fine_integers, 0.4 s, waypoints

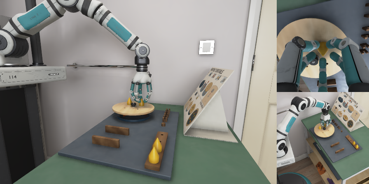R 590 332 96, 0 0 -100, 57 -82 0, 34, tips 0 -25 146, 24 -8 147, 15 21 146, -15 20 146, -24 -8 147. Base. Camera 928 -368 288, -45 87 -19, 89 46 0
59031,33225,9574,-29947,-9421,45,3443,0,-2534,14635,2425,-796,14677,1457,2060,14636,-1491,2016,14624,-2395,-790,14656,0,0,0

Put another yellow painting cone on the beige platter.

60537,31045,12521,-30086,-8993,47,3475,0,-2562,14636,2384,-788,14673,1426,2012,14637,-1487,2040,14623,-2452,-798,14655,5,0,0
